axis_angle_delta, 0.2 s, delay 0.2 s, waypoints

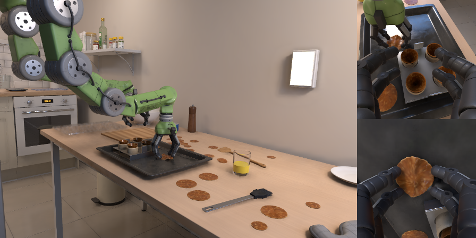R 550 -119 20, -1 0 -100, -96 28 1, 42, tips 19 -29 147, 18 29 146, -18 29 147, -18 -29 147. L 517 44 145, -23 -80 -56, -96 27 0, 52, tips 18 34 147, 18 -34 146, -18 -34 146, -18 34 146. Base. Camera -186 -1005 372, 67 73 -17, 74 -67 3

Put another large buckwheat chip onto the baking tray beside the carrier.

right position: -1.3 -2.9 3.0; rotation: 0.10 -1.00 0.01 0.8; gripper: 3.7; thumb: 0.0 0.3 0.0; index: 0.0 -0.3 -0.1; middle: 0.0 -0.4 -0.1; ring: 0.0 0.4 -0.1
left position: 0.0 -0.1 0.0; rotation: 0.87 -0.47 0.17 0.8; gripper: 5.1; thumb: 0.0 0.0 0.0; index: 0.0 0.0 0.0; middle: 0.0 0.0 0.0; ring: 0.0 0.0 0.0
base: 0.0 0.0 0.0
